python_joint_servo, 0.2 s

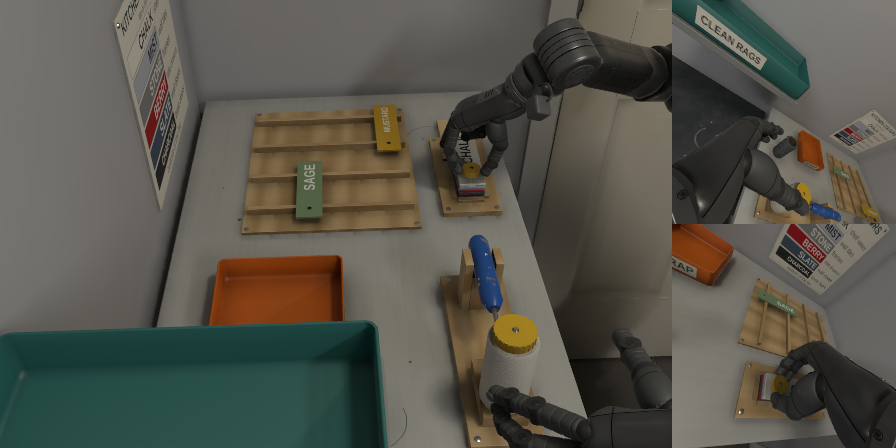R joints -19 27 15 134 6 -91 45, 299 -400 54, 0 0 -100, 74 -67 0, 24, tips 16 27 124, 24 67 125, 6 66 126, -10 43 56, -22 42 51. L joints 29 27 -17 103 69 -60 58, 510 78 232, -6 -94 -33, -98 0 19, 96, tips 15 12 123, 21 -106 124, 4 -106 125, -13 -107 122, -28 -104 102. Torso joints 396. Base. Camera 809 358 721, -27 -71 -66, -93 38 -3
right.servo_j([-0.332, 0.476, 0.260, 2.338, 0.099, -1.587, 0.782])
right.gripper.move(0.024)
right.move_thumb(0.016, 0.027, 0.124)
right.move_index(0.024, 0.067, 0.125)
right.move_middle(0.006, 0.066, 0.126)
right.move_ring(-0.010, 0.043, 0.056)
right.move_little(-0.022, 0.042, 0.051)
left.servo_j([0.502, 0.474, -0.298, 1.803, 1.205, -1.052, 1.014])
left.gripper.move(0.096)
left.move_thumb(0.015, 0.012, 0.123)
left.move_index(0.021, -0.106, 0.124)
left.move_middle(0.004, -0.106, 0.125)
left.move_ring(-0.013, -0.107, 0.122)
left.move_little(-0.028, -0.104, 0.102)
torso.move(0.396)
base.move(0.000, 0.000, 0.000)

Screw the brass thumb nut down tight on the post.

right.servo_j([-0.526, 0.676, 0.411, 2.290, 0.567, -1.236, 0.386])
right.gripper.move(0.034)
right.move_thumb(0.016, 0.022, 0.124)
right.move_index(0.024, 0.072, 0.125)
right.move_middle(0.006, 0.073, 0.125)
right.move_ring(-0.010, 0.041, 0.058)
right.move_little(-0.021, 0.040, 0.053)
